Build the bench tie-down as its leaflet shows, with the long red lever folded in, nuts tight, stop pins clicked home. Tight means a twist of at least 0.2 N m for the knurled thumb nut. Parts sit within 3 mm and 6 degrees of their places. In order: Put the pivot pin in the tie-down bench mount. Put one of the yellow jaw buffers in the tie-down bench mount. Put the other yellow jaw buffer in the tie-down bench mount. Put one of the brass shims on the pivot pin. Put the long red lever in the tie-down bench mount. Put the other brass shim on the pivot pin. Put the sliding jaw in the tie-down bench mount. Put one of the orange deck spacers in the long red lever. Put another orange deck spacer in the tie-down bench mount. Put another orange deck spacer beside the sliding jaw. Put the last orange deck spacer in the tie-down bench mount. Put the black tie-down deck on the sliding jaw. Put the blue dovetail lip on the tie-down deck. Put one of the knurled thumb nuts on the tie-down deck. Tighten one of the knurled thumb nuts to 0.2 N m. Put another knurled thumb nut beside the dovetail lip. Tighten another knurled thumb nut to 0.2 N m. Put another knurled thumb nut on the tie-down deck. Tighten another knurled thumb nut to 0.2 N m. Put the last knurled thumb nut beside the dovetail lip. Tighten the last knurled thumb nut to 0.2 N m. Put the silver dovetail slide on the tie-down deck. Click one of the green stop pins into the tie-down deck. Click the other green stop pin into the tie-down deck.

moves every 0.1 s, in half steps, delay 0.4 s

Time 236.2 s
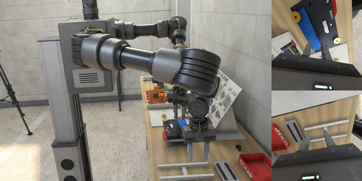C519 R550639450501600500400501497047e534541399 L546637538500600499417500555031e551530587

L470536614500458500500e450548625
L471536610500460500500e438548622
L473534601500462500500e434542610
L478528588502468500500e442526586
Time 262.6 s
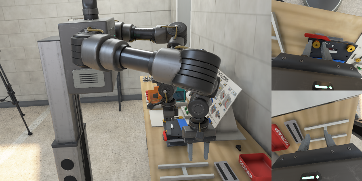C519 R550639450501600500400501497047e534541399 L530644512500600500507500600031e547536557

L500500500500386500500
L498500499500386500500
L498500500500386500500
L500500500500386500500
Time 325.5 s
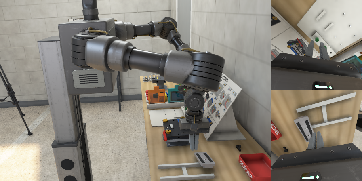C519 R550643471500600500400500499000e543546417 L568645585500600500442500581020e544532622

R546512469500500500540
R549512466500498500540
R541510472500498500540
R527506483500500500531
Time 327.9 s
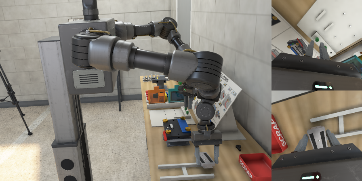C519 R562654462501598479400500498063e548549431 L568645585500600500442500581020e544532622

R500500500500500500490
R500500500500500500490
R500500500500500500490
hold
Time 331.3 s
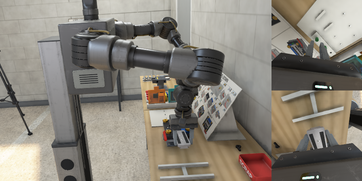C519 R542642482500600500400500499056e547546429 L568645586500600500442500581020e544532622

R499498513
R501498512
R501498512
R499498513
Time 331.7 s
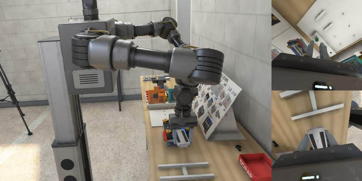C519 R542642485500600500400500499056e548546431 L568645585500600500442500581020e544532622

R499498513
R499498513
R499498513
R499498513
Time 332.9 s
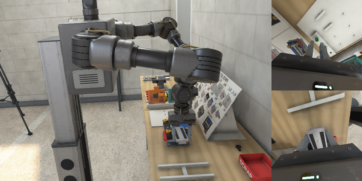C519 R542642492500600500400500499056e549547438 L568645586500600500442500581020e544532622

R499498513
R499498513
R498498511
R500498510
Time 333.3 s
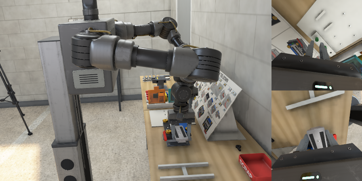C519 R541642495500600500400500499056e550547441 L568645586500600500442500581020e544532622

R501498512
R499498513
R499498513
R499498513
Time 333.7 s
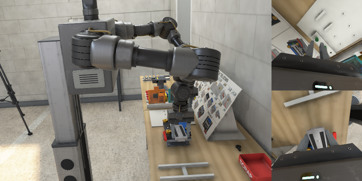C519 R541642497500600500400500499056e550548443 L568645586500600500442500581020e544532622

R499498513
R499498513
R499498513
R499496513
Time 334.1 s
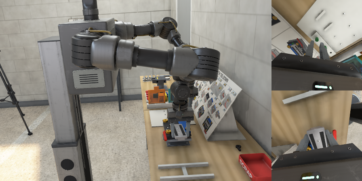C519 R541642499500600500400500499056e550548446 L568645586500600500442500581020e544532622

R499496513
R499498513
R499498513502500501500
R499498513
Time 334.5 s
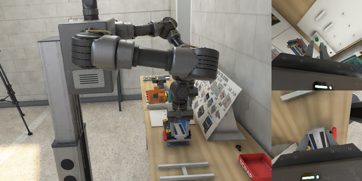C519 R541642502500600500400500499056e550548448 L568645586500600500442500581020e544532622

R498498511
hold
hold
hold
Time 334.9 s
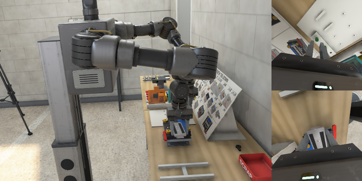C519 R541642504500600500400500499056e550548450 L568645586500600500442500581020e544532622

R500500500500500500510
R500500500500500500507
hold
hold
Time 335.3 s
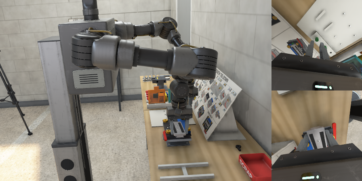C519 R541642506500600500400500499056e550549451 L568645586500600500442500581020e544532622

R499500496
R499500486
R500498473
R499498463e499490471
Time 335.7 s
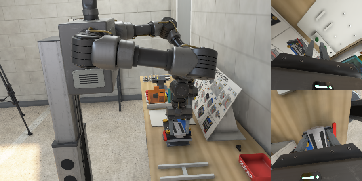C519 R541642506500600500400500500063e550549451 L568645586500600500442500581020e544532622

R501500461
R500500467
R501500479
R500498490
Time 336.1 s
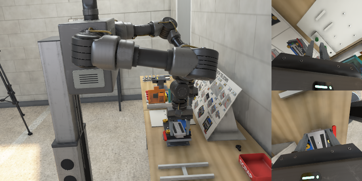C519 R541642502500600500400500500063e550549449 L568645586500600500442500581020e544532622

hold
hold
R500500500
hold
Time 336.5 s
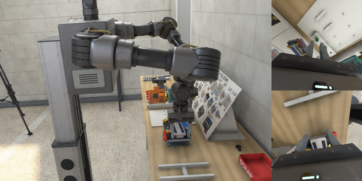C519 R541642496500600500400500500063e550547443 L568645585500600500442500581020e544532622

R500500500500500500460
R500500500500500500460
R500500500500500500460
R500500500500500500468
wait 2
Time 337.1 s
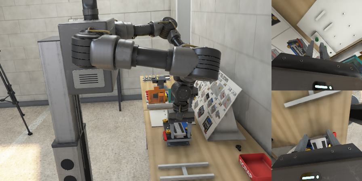C519 R541642496500600500400500499063e550547442 L568645586500600500442500581020e544532622

R499500502
R499500506
R499500515
R499500523
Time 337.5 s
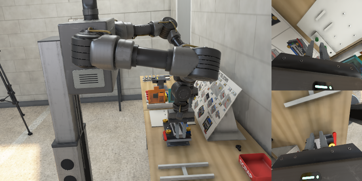C519 R541642496500600500400500500018e550547442 L568645586500600500442500581020e544532622

R498500527
R501500529
R501500529
R499500529
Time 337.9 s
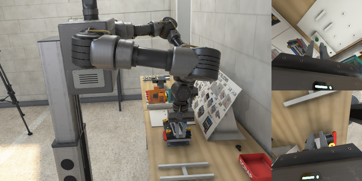C519 R541642497500600500400500500018e550547443 L568645585500600500442500581020e544532622

R500500525
R499500523
R500500518
R499500513
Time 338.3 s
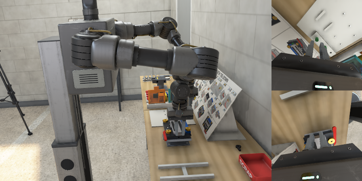C519 R541642503500600500400500499018e550548449 L568645586500600500442500581020e544532622

R499498506
hold
hold
R500500500
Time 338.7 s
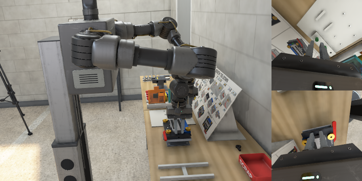C519 R541642508500600500400500499018e550548453 L568645586500600500442500581020e544532622

hold
R500500498
R499498488
R500494475
R503490462 L500500498
R506486449
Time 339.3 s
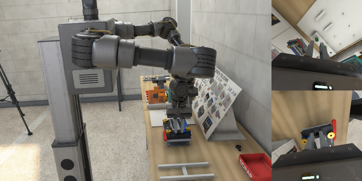C519 R541642508500600500400500499018e550548454 L568645586500600500442500581020e544532622

R512490421e497478425
R515494398e489480404
R515498383
R516498379
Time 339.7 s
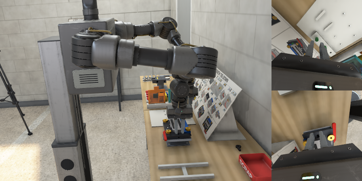C519 R542641504500600500400500499018e550548450 L568645586500600500442500581020e544532622

R518498378
R517498381
R516500387
R514500394e454482412
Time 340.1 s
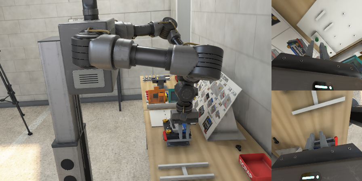C519 R544640486500600500400500499018e548544432 L568645585500600500442500581020e544532622

R511500417
R507498445
R504498474
R502500491
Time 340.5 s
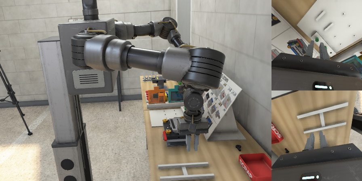C519 R548639462500600500400500499018e540542409 L568645585500600500442500581020e544532622

R500500500
hold
hold
L500508500501500498500
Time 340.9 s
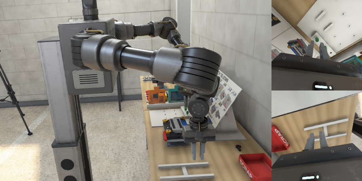C519 R549639450500600500400500499018e534540399 L568645585500600500442500581020e544532622

L500516500
L498526500
L500528502
L500526502
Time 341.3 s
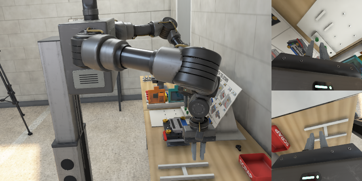C519 R549639450500600500400500500018e534540399 L568645585500600500442500581020e544532622

L500516500
hold
hold
L500500500
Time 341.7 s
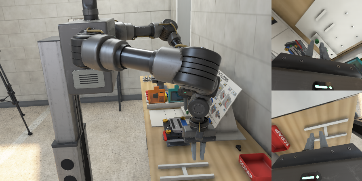C519 R549639450500600500400500500018e534540399 L568650585500600500442500581020e544535621

hold
hold
L500500500500500500480
hold
